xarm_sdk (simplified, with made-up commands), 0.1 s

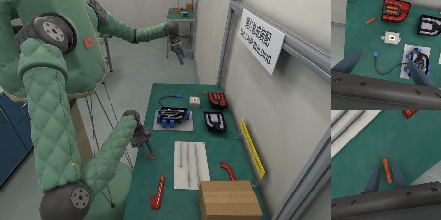R 421 -223 834, 40 -22 -89, -49 -87 0, 28. L 595 337 1123, 36 -4 -93, -10 -99 0, 110. Base. Camera 537 -925 1616, -4 81 -58, 100 4 0
right.set_servo_cartesian([421.1, -222.7, 834.4, 179.9, -27.3, -29.2])
right.set_gripper_position(216)
left.set_servo_cartesian([595.3, 336.7, 1122.8, 179.9, -20.9, -5.8])
left.set_gripper_position(850)
base.move(0.0, 0.0, 0.0)

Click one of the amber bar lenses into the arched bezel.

right.set_servo_cartesian([421.1, -223.1, 825.5, 180.0, -27.3, -29.2])
left.set_servo_cartesian([595.3, 336.8, 1122.7, 179.9, -21.0, -5.8])
